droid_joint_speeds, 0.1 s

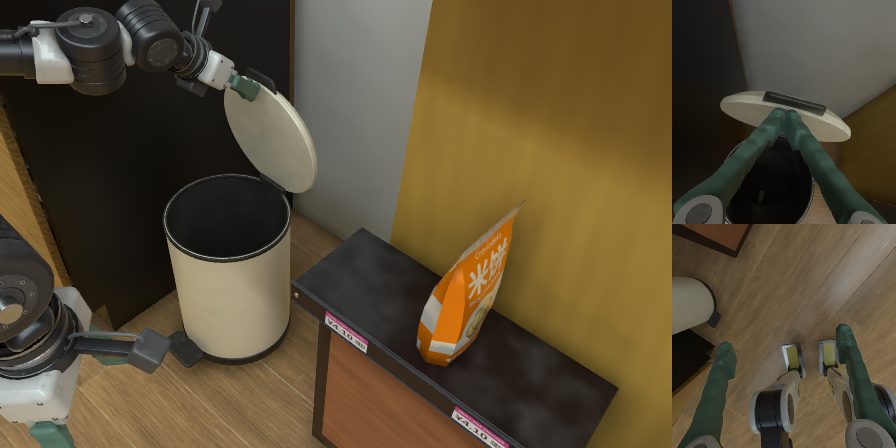R joints 37 3 -59 105 16 -96 43, 353 34 593, 10 10 -99, 0 -99 -10, 124. L joints 19 11 20 98 17 -46 21, 475 649 591, 49 56 -67, 76 -66 0, 0. Torso joints 326. Camera 527 -262 1142, 9 72 -69, 100 -7 6

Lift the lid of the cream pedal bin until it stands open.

[0.00, 0.00, 0.00, 0.00, 0.00, 0.00, 0.00, 0.00, 0.23, 0.12, 0.07, -0.25, -0.16, -0.01, 0.06, 1.00, 0.000]
